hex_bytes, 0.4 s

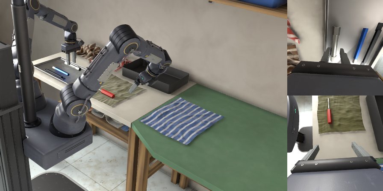R 32 799 1524, -42 84 35, 64 0 77, 110. L -383 878 1950, 0 100 0, -63 0 -78, 32. Base. Camera 919, 3 49 87, 100 -7 0

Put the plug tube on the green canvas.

8008008008008008000008007F287F800800800B62800800800
